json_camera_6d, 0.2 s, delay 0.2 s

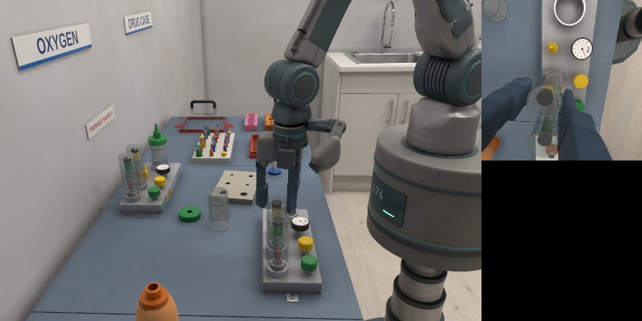R 95 89 796, 2 92 40, 96 10 -27, 42. Base. Camera 549, -2 -92 -40
{"arm": {"position": [0.095, 0.089, 0.796], "rotation": [0.282, -0.388, 0.878, 0.959, 0.095, -0.266], "gripper": 0.042}, "base": [0.000, 0.000, 0.000]}

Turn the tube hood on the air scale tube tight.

{"arm": {"position": [0.082, 0.096, 0.783], "rotation": [0.926, -0.174, 0.335, 0.376, 0.361, -0.853], "gripper": 0.038}, "base": [0.000, 0.000, 0.000]}
